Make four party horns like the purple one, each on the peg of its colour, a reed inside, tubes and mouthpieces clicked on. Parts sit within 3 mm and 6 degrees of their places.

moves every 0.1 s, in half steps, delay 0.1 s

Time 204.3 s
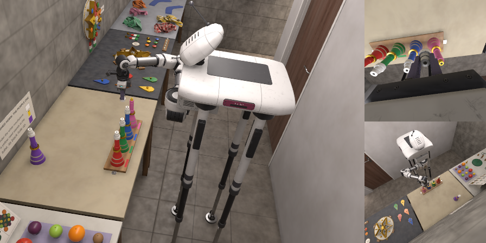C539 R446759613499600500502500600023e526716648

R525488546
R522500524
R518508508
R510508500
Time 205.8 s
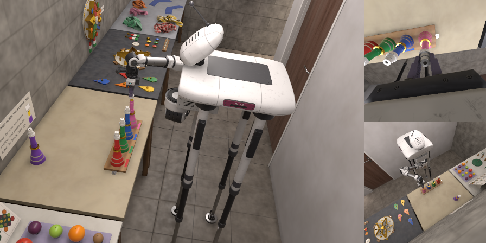C539 R456761621499600501504499600023e541719647

R504522500
R500516500
R500512500
R500508500
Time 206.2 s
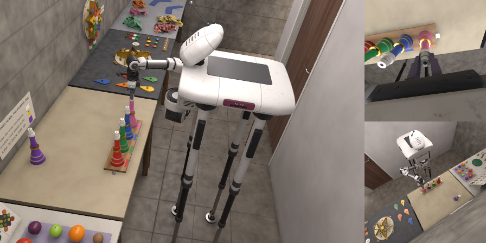C539 R457765621499600501504499600023e543722647

R500506500
hold
hold
hold
R500510500
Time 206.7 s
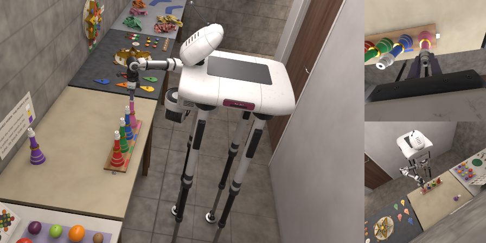C539 R457766621499600501504499600023e543722647

R500518500
R500522500
R500522500
R500522500
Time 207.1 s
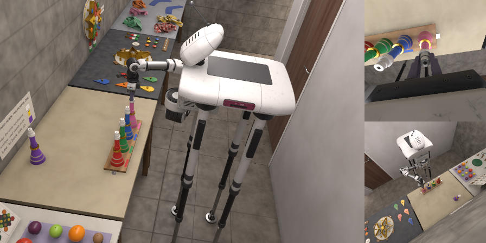C539 R457768621499600501504499600023e543723647

R500512500
R500504500
R500496500
R500488500
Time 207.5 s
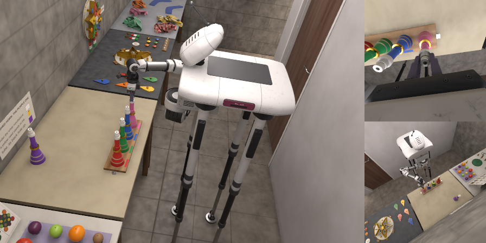C539 R457769621499600501504499600023e543724648

R500482500
hold
hold
hold
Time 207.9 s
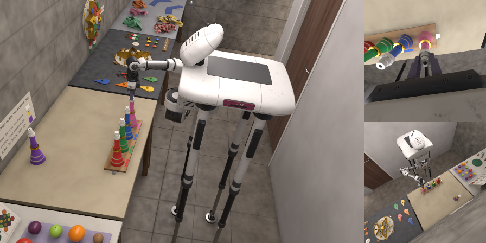C539 R457766621499600501504499600023e543723647

R500506500
R500512500500500500522
R500512500
R500508500500500500528
hold
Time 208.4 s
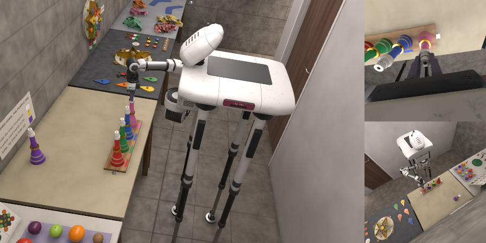C539 R457768621499600501504499600023e543724648

hold
hold
hold
hold
R500476500
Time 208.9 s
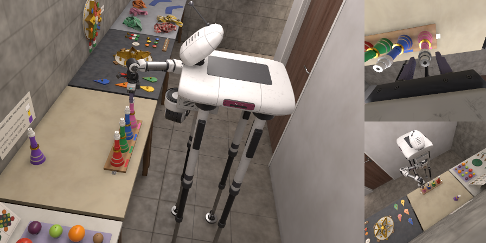C539 R457769621499600501504499600051e543724648

R498452502
R492434508
R484430514500502500540
R476430522500500498540
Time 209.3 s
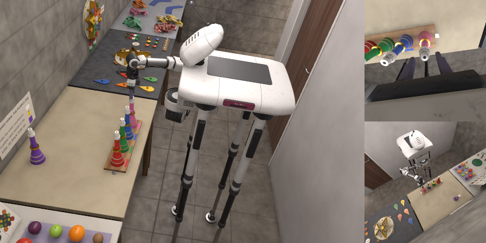C539 R457762621499600501504499600051e542720647

R470434528500500498540e468460496
R470440528500500500540
R474450524500500500536
R482466518
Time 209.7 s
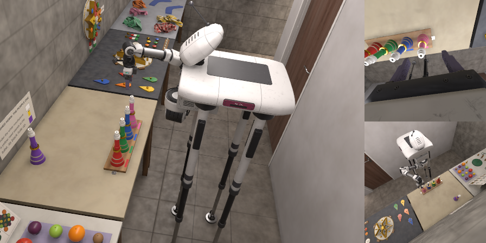C539 R451745627500600500504500600088e536712646

R488478510
R494490504
hold
hold
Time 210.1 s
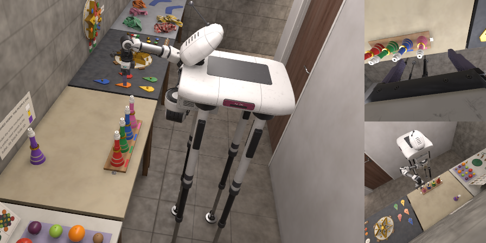C539 R448740629500600500504500600110e533709646

hold
hold
hold
hold
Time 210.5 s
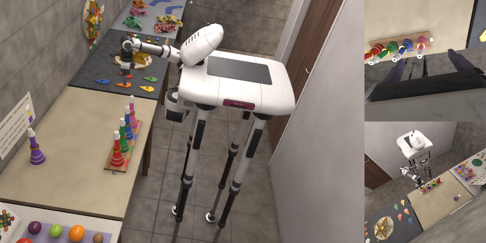C539 R448740629500600500504500600110e533709646

hold
hold
hold
hold
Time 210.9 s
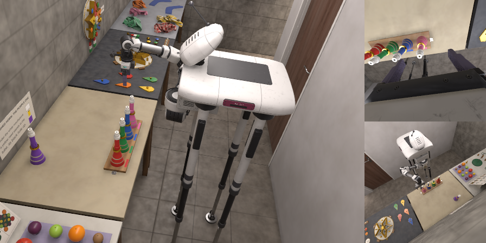C539 R448740629500600500504500600110e533709646

done
